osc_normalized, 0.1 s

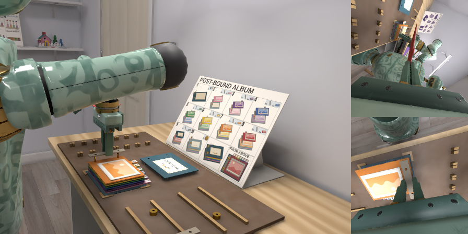R 397 54 74, 1 1 -100, 0 100 1, 17. L 422 321 220, -20 -95 -25, 19 -29 94, 1. Camera 111 -741 401, 53 81 -25, 84 -54 5

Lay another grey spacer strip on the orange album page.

[0.000, 0.001, -0.015, 0.000, 0.000, 0.000, 1.00, 0.000, 0.000, 0.000, 0.000, 0.000, 0.000, 1.00]
